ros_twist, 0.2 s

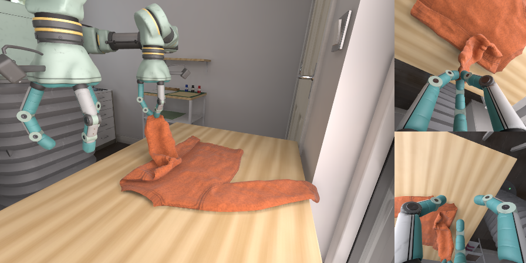R 549 -161 921, 0 0 -100, -98 17 0, 61, tips 0 -39 146, 33 19 146, -33 19 146. L 509 114 908, 1 0 -100, 89 -45 1, 2, tips 0 8 147, 7 -5 148, -9 -5 147. Base. Camera 869 -364 1050, -39 86 -32, 90 43 5

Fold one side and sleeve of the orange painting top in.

right_twist: {linear: {x: 0.000, y: 0.000, z: 0.000}, angular: {x: 0.00, y: 0.00, z: 0.00}}
right_gripper: {position: 0.061}
right_thumb: {thumb_x: 0.000, thumb_y: 0.000, thumb_z: 0.000}
right_index: {index_x: 0.000, index_y: 0.000, index_z: 0.000}
right_middle: {middle_x: 0.000, middle_y: 0.000, middle_z: 0.000}
left_twist: {linear: {x: 0.108, y: 0.053, z: 0.090}, angular: {x: 0.03, y: -0.06, z: -0.61}}
left_gripper: {position: 0.041}
left_thumb: {thumb_x: 0.000, thumb_y: 0.000, thumb_z: 0.000}
left_index: {index_x: 0.000, index_y: 0.000, index_z: 0.000}
left_middle: {middle_x: 0.000, middle_y: 0.000, middle_z: 0.000}
cmd_vel: {linear: {x: 0.000, y: 0.000}, angular: {z: 0.00}}
